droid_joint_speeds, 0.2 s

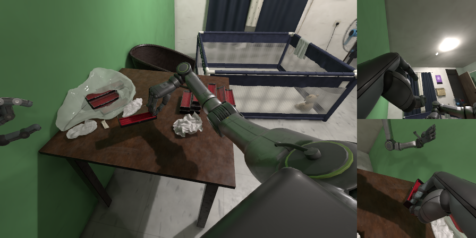R joints 47 33 53 92 -101 -83, 717 -306 854, 2 42 -91, -3 91 42, 0, tips 20 46 147, 27 63 149, 9 61 148, -12 51 67, -26 50 61. L joints 30 20 107 115 -52 -31, 590 86 1111, -1 -98 -19, -33 19 -93, 27, tips 18 -24 148, 18 -86 149, 7 -52 88, -12 -48 79, -25 -46 71. Torso joints 647. Camera 126 -48 1382, 61 -42 -67, -56 -83 0

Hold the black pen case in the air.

[0.00, 0.00, 0.00, 0.00, 0.00, 0.00, 1.00, 0.000, 0.000, 0.000, 0.000, 0.000, 0.000, 0.000, 0.000, 0.000, 0.000, 0.000, 0.000, 0.000, 0.000, 0.000, 0.00, 0.00, 0.00, 0.00, 0.00, 0.00, 0.76, 0.000, 0.000, 0.000, 0.000, 0.000, 0.000, 0.000, 0.000, 0.000, 0.000, 0.000, 0.000, 0.000, 0.000, 0.000, 0.000]
